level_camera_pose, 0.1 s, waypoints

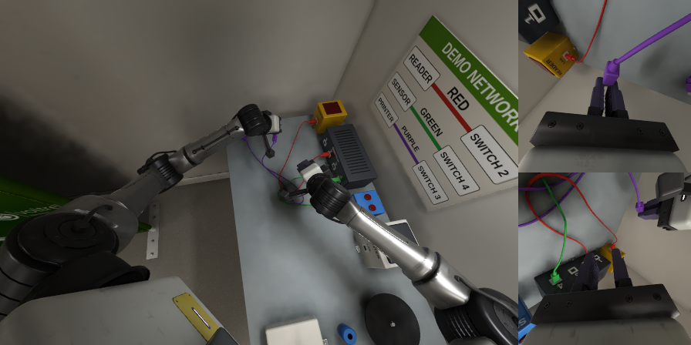R 152 559 275, -12 63 77, -55 -69 47, 25. L 60 590 460, 47 77 43, -88 44 18, 7. Base. Head 40 65. Camera 709, 0 91 42, 100 0 0
R538640319488563577445431547025 L515648365547577543412544518007 B500500500 E500500

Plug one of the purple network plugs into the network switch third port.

R534642321 L530644352574566513435564541000
